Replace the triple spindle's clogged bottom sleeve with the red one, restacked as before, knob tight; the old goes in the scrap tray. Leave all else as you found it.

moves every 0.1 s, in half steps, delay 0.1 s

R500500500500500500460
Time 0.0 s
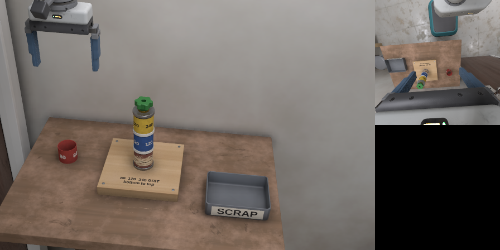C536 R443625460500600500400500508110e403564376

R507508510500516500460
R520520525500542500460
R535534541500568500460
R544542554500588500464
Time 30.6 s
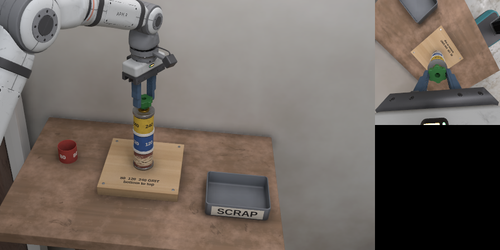C536 R480675505500600500457500410042e435586430

R500496500503382500500
R500494500501382502500
R500492500500390500500
R500496500502404499500
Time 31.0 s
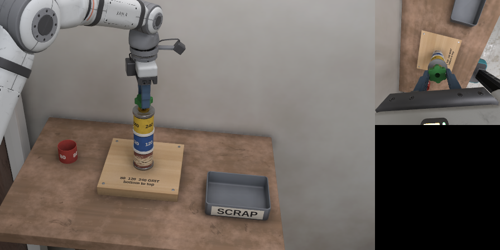C536 R480674505500600500542500409042e435586430

R500498500500442500500
R500498500500480500500
hold
hold
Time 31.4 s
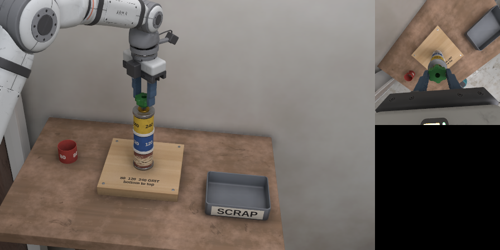C536 R480674506500600500571500429042e434586430

R488480494500498500500
R472468486500496500500
R440480472500492500500
R419504460500488500500
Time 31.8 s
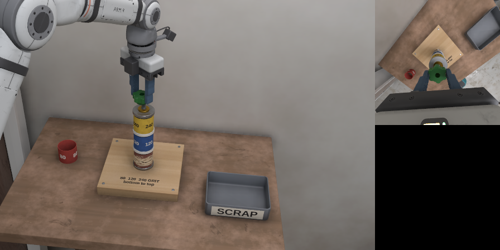C536 R476670504500600501572500431042e430581425

R408518455498484501500
R406520455498484501500
R408522455500486500500
R409528457501486502500
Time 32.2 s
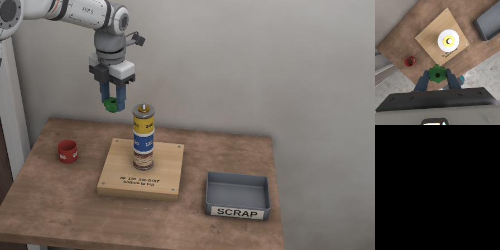C536 R456673494501600500580500439042e420574416

R413540459501486502500
R420554462498486501500
R435570468498488501500
R448584476500492500500
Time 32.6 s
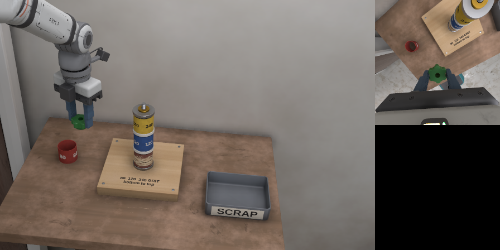C536 R438683486500600500585500448042e414572413

R467596485500496500500
R481600491500498500500
R492604496
R497604500
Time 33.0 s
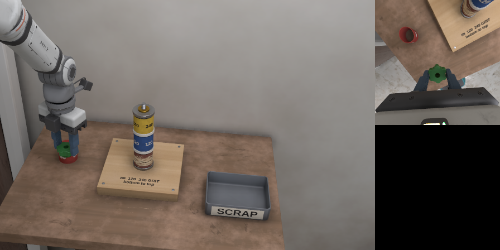C536 R432704483500600500587500451042e416578424

R500600500
R500592500
R500572500
R500550500
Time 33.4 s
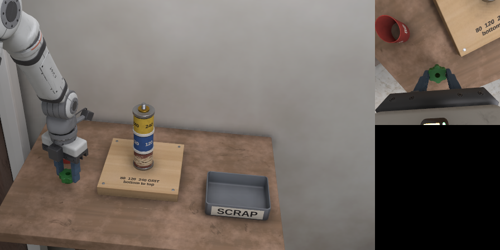C536 R432726482500600500587500451042e419587438

R500526500
hold
hold
hold
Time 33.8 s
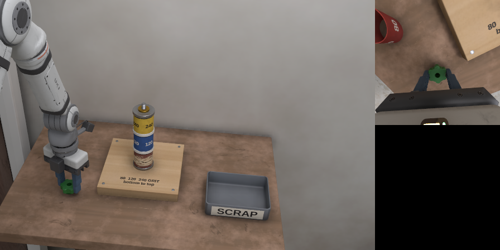C536 R432731483500600500587500451042e420589440

hold
hold
R500502500
R500506500
R500508500
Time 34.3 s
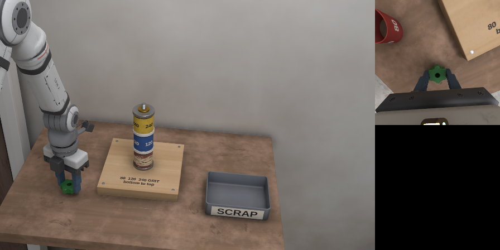C536 R432731483500600500587500451042e420590441

R500510500
R502510499
R500500500
hold
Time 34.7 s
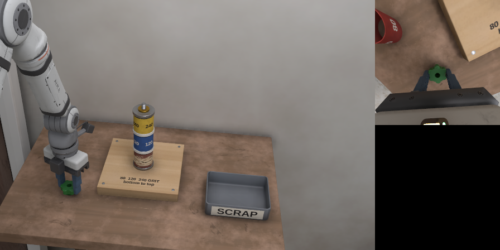C536 R432732483500600500587500451042e420590441

hold
hold
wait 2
R502500499500500500518
hold
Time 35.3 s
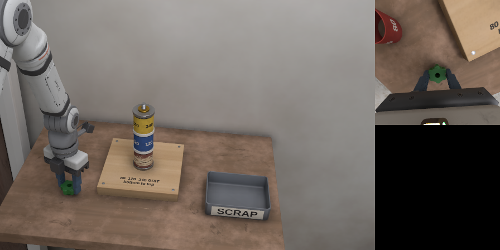C536 R432732483500600500587500451042e420590441

hold
hold
hold
hold
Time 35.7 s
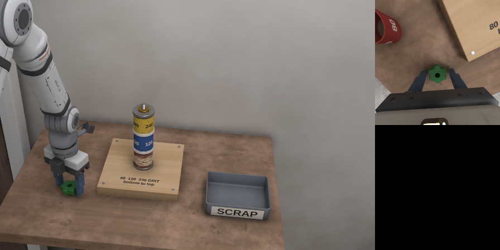C536 R432732483500600500587500451060e420590441

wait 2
R501472502502500499500
R507446503504502495516
R520446508509506486500
R534464513515510477500
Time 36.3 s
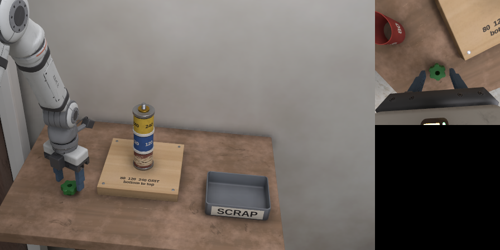C536 R433725483503600502586498450065e418585435

R539476516517514473500
R539480516519514471500
R538482515519514471500
R536484516520512473500
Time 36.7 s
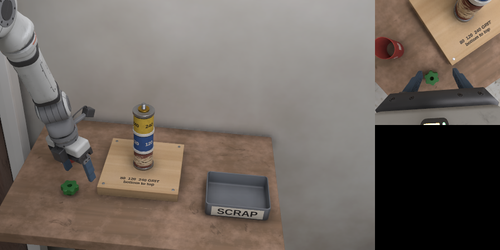C536 R442719487526595515579488440076e416582432

R540482518520512473500
R542482517522514472500
R541482519524514472500
R542480521527512476500
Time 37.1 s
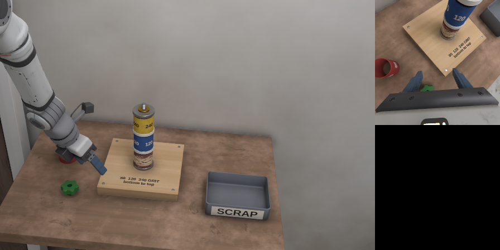C536 R450716490544586524571483432076e415583433

R545480522528512477500
R545482522528510477500
R545482522529510479500
R545482522531508482500
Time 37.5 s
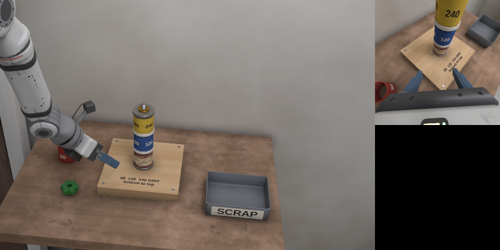C536 R459712494560572536562487423076e416585436

R544484520531508485500
R542486517528506484500
R533488515523506488500
R524490510517504490500
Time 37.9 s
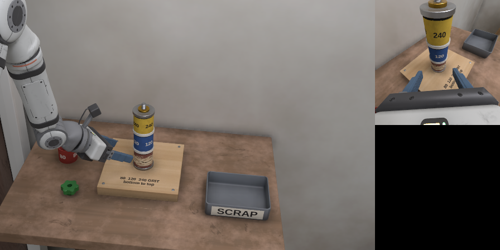C536 R469709498569555546557497418076e420589441

R514494505
R503498500503500498500
hold
hold
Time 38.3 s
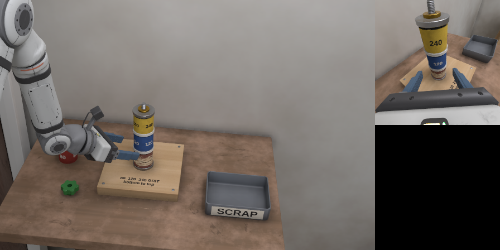C536 R471708499572550549556500417076e420591442

R519504513500500500497
R538506525
R542506527
R532504521
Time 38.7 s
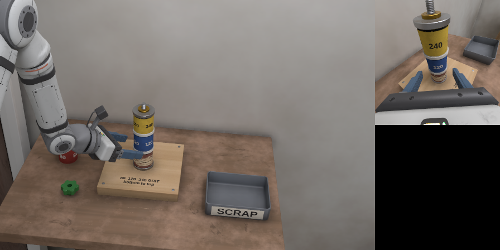C536 R476709503572550549556500417073e424593443

R526504516
R522502514
R513502508
hold
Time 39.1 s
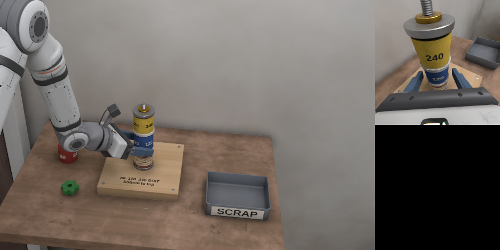C536 R481710506572550549556500417073e427595444

R500500500
hold
R500500500500500500460
R500500500500500500460
R500500500500500500460
R499498498500500500460
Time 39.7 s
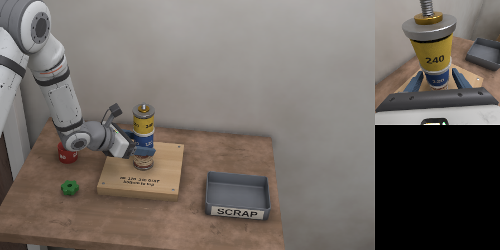C536 R482710506572550549556500417062e427595444

R499498498500500500467
hold
hold
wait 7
R500474500
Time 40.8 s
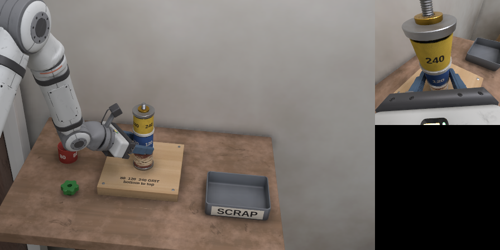C536 R482710506572550549556500417057e427595444

R500450500
R499432498500500500500
R499428498
R499424498
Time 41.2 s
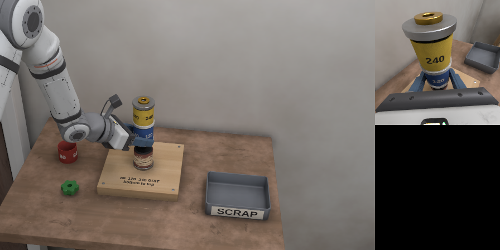C536 R482700506571550549556500417057e424586435

R499424498
R499426498
R499426498
R499428498
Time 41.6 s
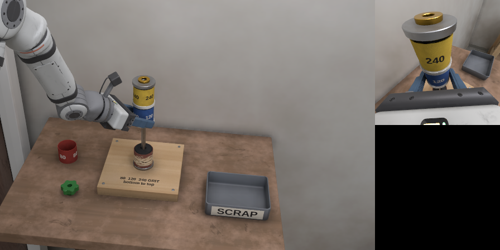C536 R481684506571550549556500417057e420578424

R499432498
R499446498
R499460498
R500478500
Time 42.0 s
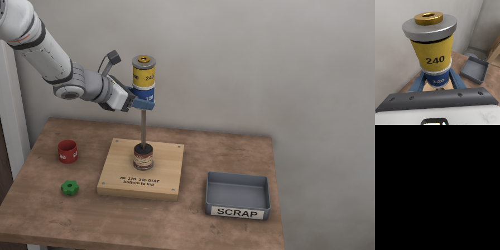C536 R481671506571550549556500417057e417574417

hold
hold
hold
R485496516
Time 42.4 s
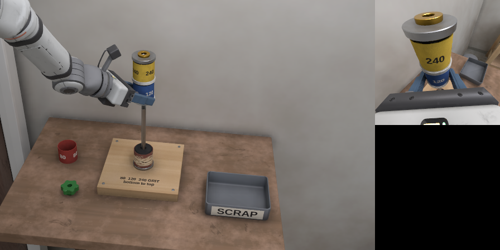C536 R481670506572550549556500417057e417574416

R469494535500502500500
R458496551
R453498554500502500500
R454508553502502499500
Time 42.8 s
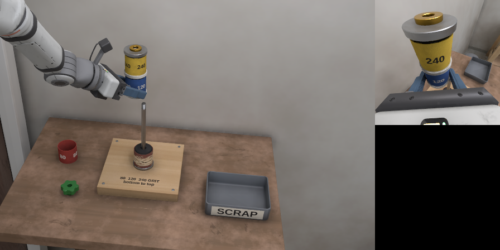C536 R474669516572550547555500416057e414576422

R456522549502502499500
R467546539
R477568526
R488584514500500500500
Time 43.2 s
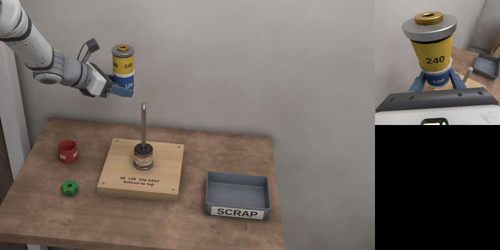C536 R466679525573550547554500416057e412583433

R496590505
R500594500
R500594497
R499592498
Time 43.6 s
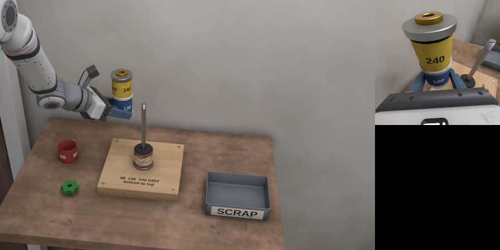C536 R466700525573550547554500416057e414593446

R499590498
R499582498
R500570500
R500550500
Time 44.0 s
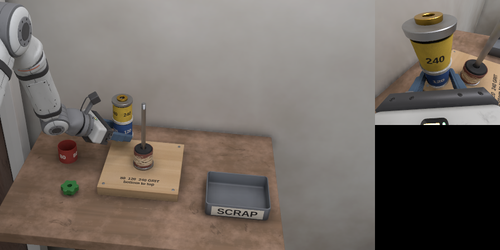C536 R466718525573550547554500416057e416605456

R499536498
R499524498
R499516498
hold
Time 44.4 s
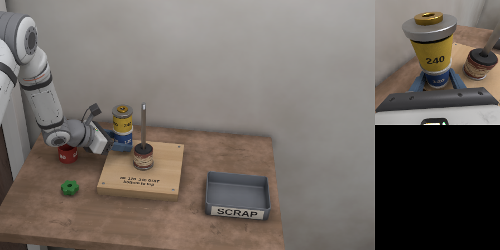C536 R466725525573550547554500416057e416610459

hold
hold
R500500500500500500516
hold
hold
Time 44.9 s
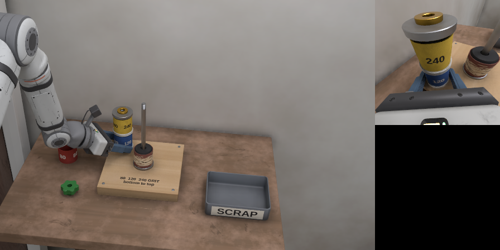C536 R466725525573550547554500416063e416611460

hold
hold
hold
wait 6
R475496483500500500507
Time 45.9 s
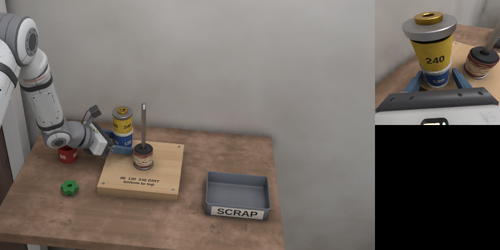C536 R466725525573550547554500416073e416611460

R454490464
R457480437498500504500
R480472418496498508500
R521468416493498510500
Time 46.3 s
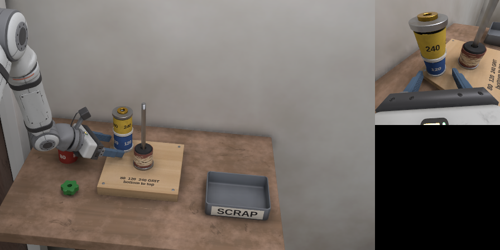C536 R458722516572552546554500416073e412602454

R555468426491498511500
R575476450491498511500
R577486474494498509500
R568498502496498505500
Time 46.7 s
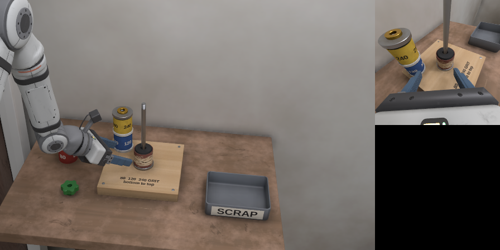C536 R470716502566560545556500417080e423593444

R556506523
R542508527
R529504519
R514500509
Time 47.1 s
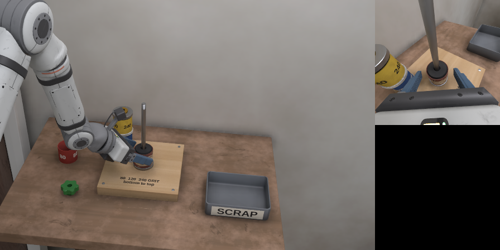C536 R481717506565562544556500417080e429596444

hold
R500500500
hold
R499500498500500500468
hold
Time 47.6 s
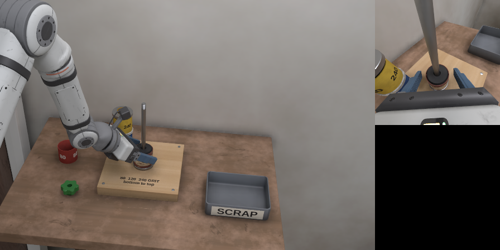C536 R482717507565562544556500417080e429596445

R500498500
hold
hold
hold
